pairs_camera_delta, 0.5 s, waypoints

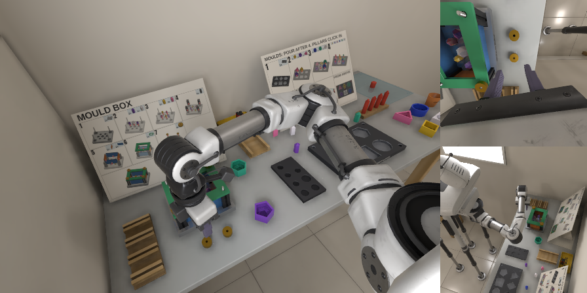R -46 184 533, 11 73 68, 62 48 -62, 45. Base. Camera 597, -11 -73 -67

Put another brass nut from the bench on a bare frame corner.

position x=+8 y=+49 z=+44 rotation rx=-5.3 ry=-33.4 rz=-31.2 | base forward=+0 left=+0 turn_left=+0.0
